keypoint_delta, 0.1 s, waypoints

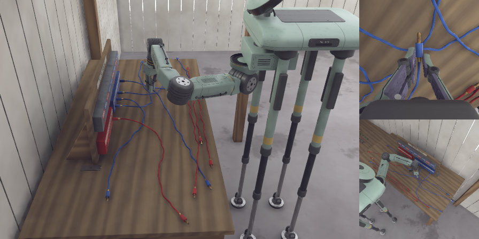R -139 870 1603, -11 99 12, 72 0 70, 12. Base. Camera 938, 1 56 83, 100 -1 0

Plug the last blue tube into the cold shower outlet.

R489495508505500502482500489 B500500500
